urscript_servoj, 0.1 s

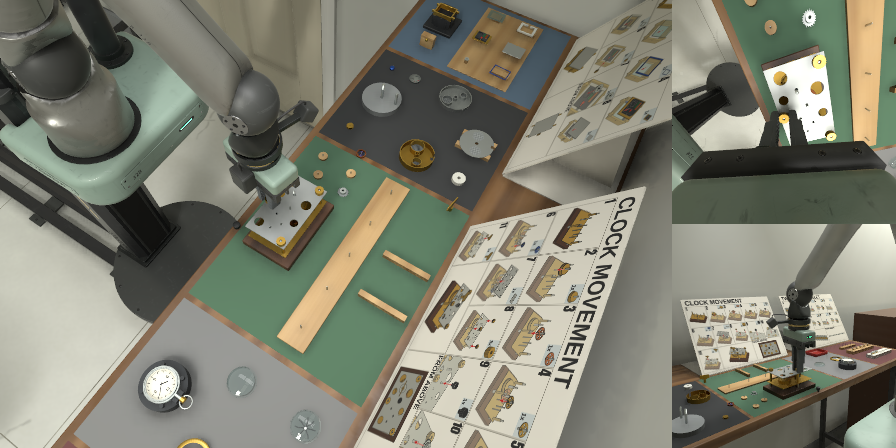R joints 11 15 19 131 -8 35 116, 403 40 928, 0 0 -100, 98 -22 0, 13. Torso joints 516. Base. Camera 693 -234 1586, -23 39 -89, 85 53 1
servoj([0.1883, 0.2569, 0.3250, 2.2897, -0.1376, 0.6137, 2.0286])
rq_move(225)
set_torso([0.516])
set_base([0.000, 0.000, 0.0000])

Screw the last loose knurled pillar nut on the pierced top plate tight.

servoj([0.0822, 0.2530, 0.2077, 2.2879, -0.0912, 0.6156, 2.4805])
rq_move(255)
